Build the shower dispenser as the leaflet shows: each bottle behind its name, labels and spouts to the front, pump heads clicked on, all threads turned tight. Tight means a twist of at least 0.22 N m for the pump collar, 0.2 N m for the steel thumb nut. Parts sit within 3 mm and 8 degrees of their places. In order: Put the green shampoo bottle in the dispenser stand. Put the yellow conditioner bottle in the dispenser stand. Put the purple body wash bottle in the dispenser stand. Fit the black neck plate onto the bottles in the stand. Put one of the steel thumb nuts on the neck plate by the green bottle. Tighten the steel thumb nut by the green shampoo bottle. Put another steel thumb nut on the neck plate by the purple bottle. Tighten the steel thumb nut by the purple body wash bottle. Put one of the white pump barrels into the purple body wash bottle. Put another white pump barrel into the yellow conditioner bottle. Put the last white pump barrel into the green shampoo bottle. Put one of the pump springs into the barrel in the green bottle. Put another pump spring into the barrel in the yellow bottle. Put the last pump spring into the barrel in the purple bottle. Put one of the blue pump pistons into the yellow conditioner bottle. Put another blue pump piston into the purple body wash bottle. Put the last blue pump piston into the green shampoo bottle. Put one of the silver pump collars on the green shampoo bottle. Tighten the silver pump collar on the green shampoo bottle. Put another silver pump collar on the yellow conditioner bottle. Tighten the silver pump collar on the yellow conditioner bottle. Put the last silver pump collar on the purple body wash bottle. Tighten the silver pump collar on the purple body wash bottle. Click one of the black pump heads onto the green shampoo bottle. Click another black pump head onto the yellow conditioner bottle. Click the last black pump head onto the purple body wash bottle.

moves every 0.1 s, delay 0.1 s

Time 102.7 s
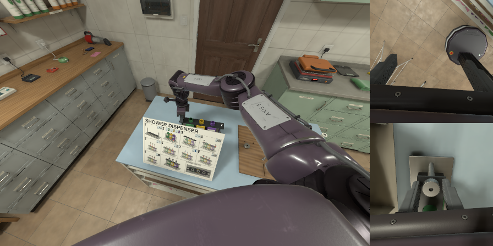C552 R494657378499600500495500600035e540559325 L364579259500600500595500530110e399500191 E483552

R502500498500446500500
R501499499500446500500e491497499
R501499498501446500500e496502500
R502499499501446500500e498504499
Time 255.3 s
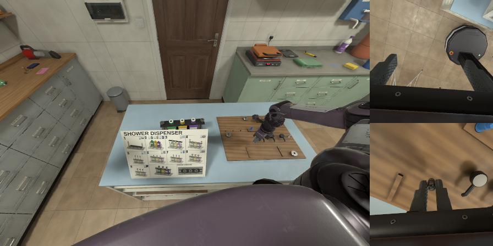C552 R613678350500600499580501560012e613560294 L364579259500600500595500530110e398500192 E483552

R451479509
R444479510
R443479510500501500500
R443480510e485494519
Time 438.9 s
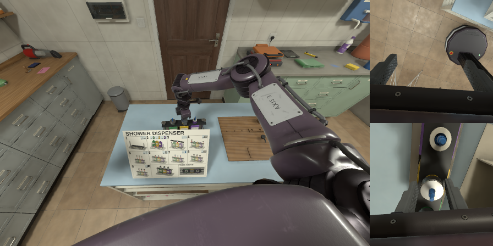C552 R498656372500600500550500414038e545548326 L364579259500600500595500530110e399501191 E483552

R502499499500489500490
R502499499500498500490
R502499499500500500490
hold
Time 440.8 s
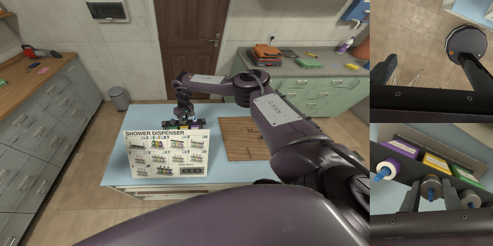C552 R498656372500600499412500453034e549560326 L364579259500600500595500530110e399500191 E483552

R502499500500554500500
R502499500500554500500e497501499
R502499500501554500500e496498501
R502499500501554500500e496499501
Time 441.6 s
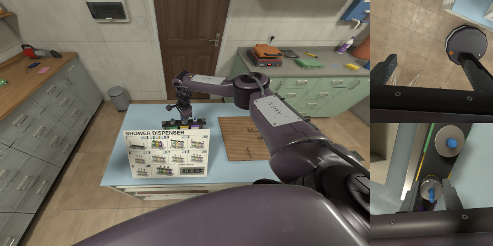C552 R498656372500600499460501592034e550561326 L364579259500600500595500530110e399500191 E483552

R502499500501554500500
R502499500501554500500e496501501
R502499500500554500500e497498499
R501499499500553500500e497501499
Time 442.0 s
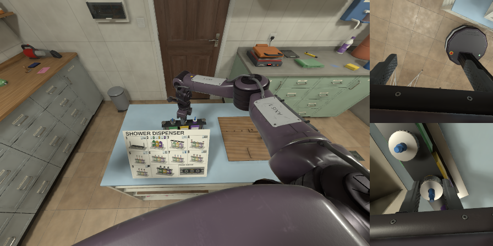C552 R498656372500600499550501587034e550562326 L364579259500600500595500530110e399501191 E483552

R501499499501554499500e495501500
R502499499500554500500e497501500
R502499499500554500510e496501500
R502499499500554500509
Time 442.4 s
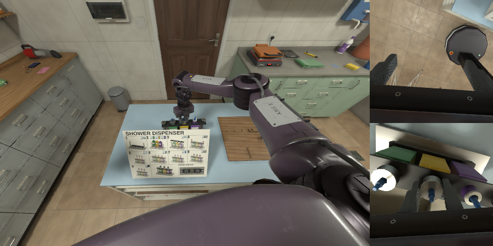C552 R498656372500600499595500532034e550562326 L364579259500600500595500530110e399500191 E483552

R502499499501550500500
R502499499501531500500
R501499499500511500500
hold
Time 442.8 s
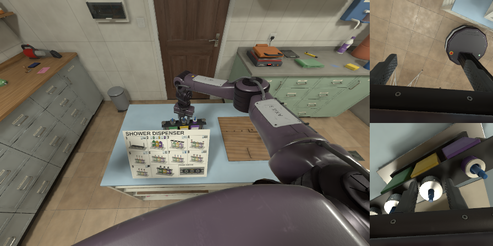C552 R498656373500600500594500465044e551565326 L364579259500600500595500530110e398501191 E483552

hold
R501500498
hold
hold
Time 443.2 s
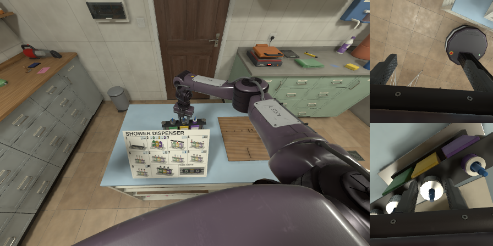C552 R498656372500600500593500464043e551565325 L364579259500600500595500530110e399501191 E483552

hold
R502499499500478500500
R501499499500455500500e493490501
R501499499500448500500
R501499499500449500500
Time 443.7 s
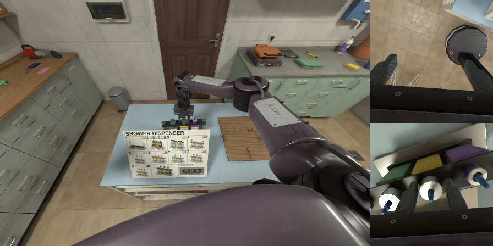C552 R498657372500600500600500497043e550563326 L364579259500600500595500530110e398501191 E483552

R502499499500449501500
R502499499500448501500e494488501
R503499499501448500500
R502499499501449500500
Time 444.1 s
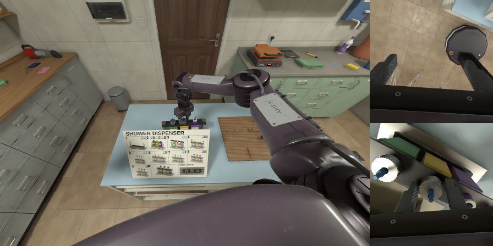C552 R498656373500600500565500576043e549556326 L364579259500600500595500530110e399501191 E483552

R501499498500449500500
R501499499500448500500
R501499499500448500500
R502499499500449500500
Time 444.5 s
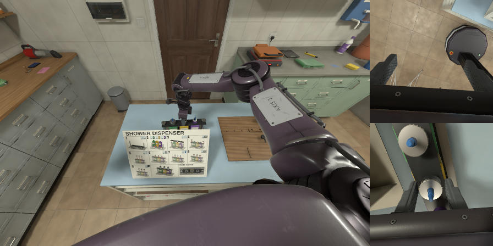C552 R498656372500600500501500600043e547553326 L364579259500600500595500530110e399501191 E483552

R502499499500449500500e495499501
R501499499500448501500e498504500
R502500499500448501500e498502500
R502500499501448500500e497502499
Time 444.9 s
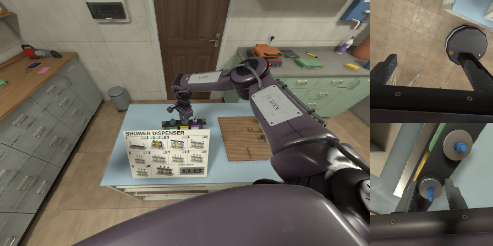C552 R498656373500600499429500571043e547552326 L364579259500600500595500530110e399501191 E483552

R501499498501449500500e497501500
R501499498500449500500e496501500
R501500499500448500500e496503501
R501500499500448500500e496502501
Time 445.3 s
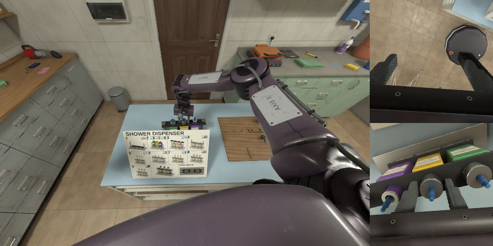C552 R498656372500600500401500490043e546552326 L364579259500600500595500530110e398501191 E483552

R502499499500448500500e496500500
R502499499500448501460e498502499
R502499499500448501460e499503500
R502500499500452500460
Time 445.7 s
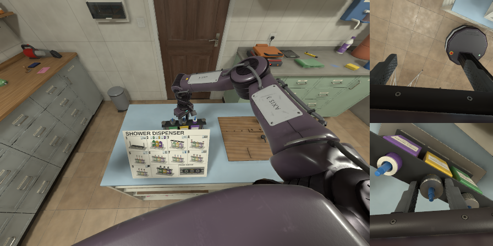C552 R498657372500600500438500421043e547552326 L364580259500600500595500530110e398501191 E483552

R501499499500471500460
R501499499500490500500
hold
hold
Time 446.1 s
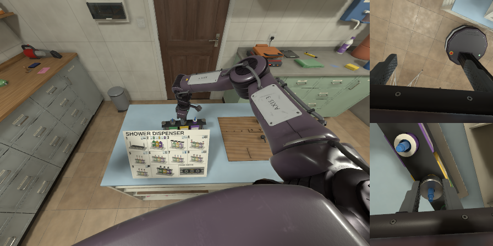C552 R498657372500600500470500404034e546551326 L364580259500600500595500530110e398501191 E483552

hold
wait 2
R502499499500517500500
R502499499500534500500
R502499499500540500500
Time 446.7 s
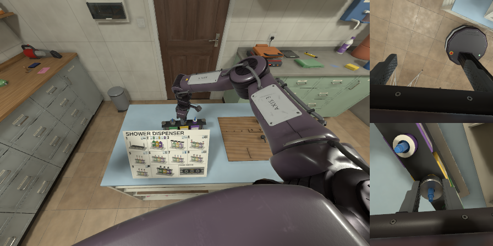C552 R498657372500600499460499408034e546551326 L364580259500600500595500530110e398501191 E483552

R502499499500540500500
R502499499500539500500
R502499499500539500500
R501499499500538500500
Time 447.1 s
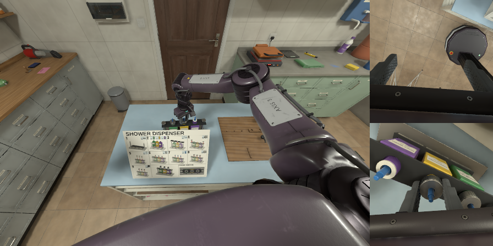C552 R498657372500600499415500447034e548556326 L364580259500600500595500530110e398501191 E483552

R501499499500537500500
R501499499501536500500
R502499500500536500500
R502499500500536500500
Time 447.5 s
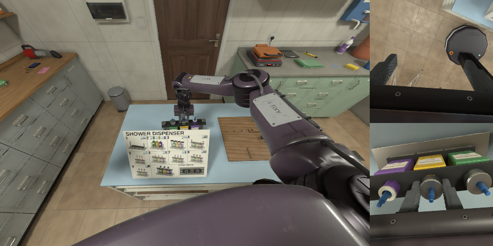C552 R498657372500600500400500502034e549560326 L364580259500600500595500530110e398501191 E483552

R501499499501536500500
R502499499501536500500e499504500
R502499500500536500500
R501499500500537500500e496502499
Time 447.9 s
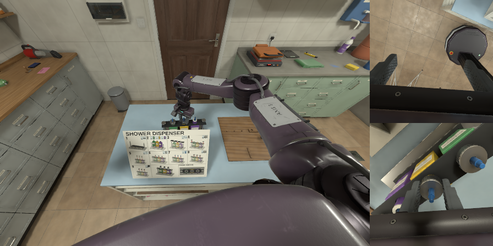C552 R498657372500600500416500555034e550562326 L364579259500600500595500530110e398501191 E483552

R501499499500537500500e497498499
R502499499500497500500e497501499
hold
hold
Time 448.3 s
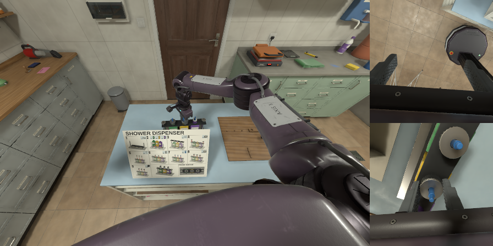C552 R498656372500600499437500578034e550562326 L364579259500600500595500530110e399500191 E483552

hold
hold
R501500498500510500500e495498500
R501500498500520500500
R501499499500523500500
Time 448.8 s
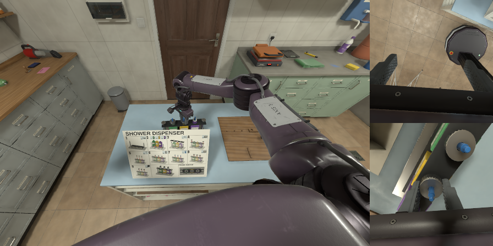C552 R498656372500600500440500580034e550562326 L364579259500600500595500530110e398501191 E483552

R502499499500524500500e496501500
R501499499500515500500
R501499499500505500500
hold
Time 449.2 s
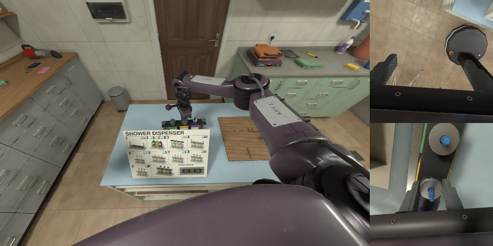C552 R498657372500600500462500593035e550562326 L364579259500600500595500530110e398501191 E483552

hold
R501499499500502500510
hold
hold
hold
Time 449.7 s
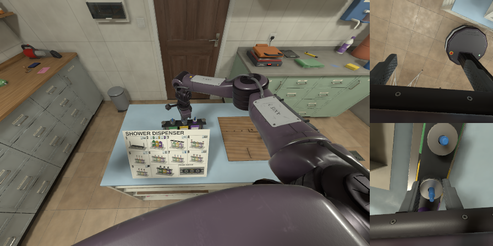C552 R498657372500600500463501593035e549562326 L364579259500600500595500530110e398501191 E483552

R502499499
hold
R502499499
R502496499
R505486498500499501500e503486502
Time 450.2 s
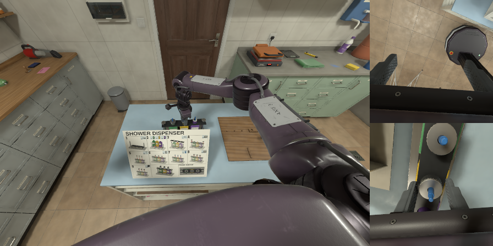C552 R498656372500600500464501593044e550562326 L364579259500600500595500530110e398501191 E483552

R512476496500497501505e513476503
R528470493500492500500e528470501
R544471489500488500500e540470496
R553480486500485500500
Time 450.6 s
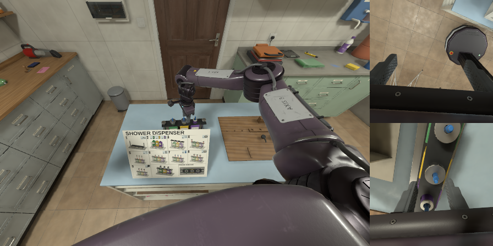C552 R504647371500600500458500591044e558552326 L364579259500600500595500530110e399500191 E483552

R557491484499483500500
R558500485499482500500
R557506487500483500500
R556511486500483500500
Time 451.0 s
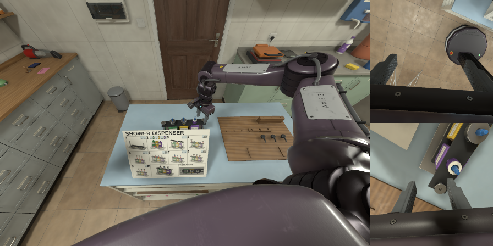C552 R527642365500600500437500578049e580546321 L364579259500600500595500530110e398501191 E483552

R555513486500483500500
R555514486500483500500
R556514486500483500500
R556514485500483500500
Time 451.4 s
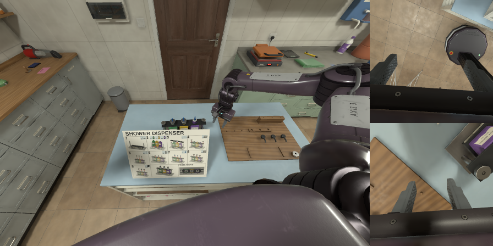C552 R555649359500600500417500556049e602549307 L364579259500600500595500530110e398501191 E483552

R556514486500484500500
R555515486500484500500
R555515486500483500500e521511473 Le499500503
R555514486500483500500
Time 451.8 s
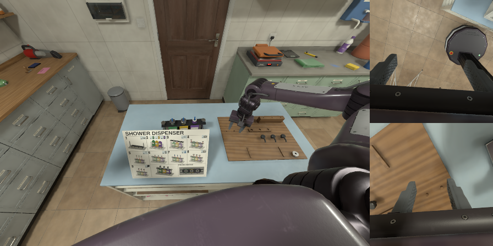C552 R576655354499600499407500536049e611551298 L364579259500600500595500530110e398501191 E483552

R555513485500483500500
R555513486501483500500
R555514486501483499500
R555514486500483499500
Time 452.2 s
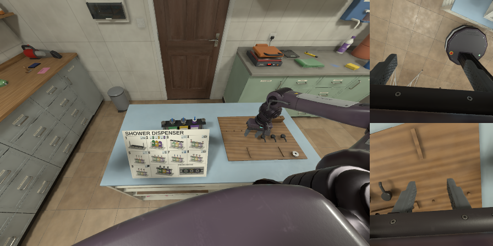C552 R604662347499600500400499508049e619555284 L364579259500600500595500530110e397501192 E483552

R554514486500483500500
R554514485500483500500
R554514486501483500500
R555513486501483500500
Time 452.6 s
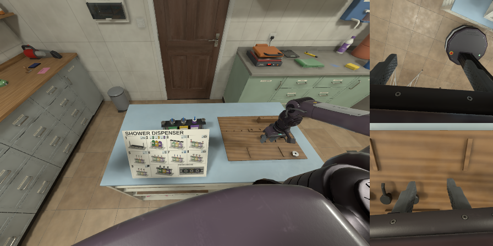C552 R625668342500600499401499485049e620556281 L364579259500600500595500530110e397501192 E483552

R555513486500483500500
R554513486500483499500
R553513487501483499500e492517515
R550513487501485500500e489524515
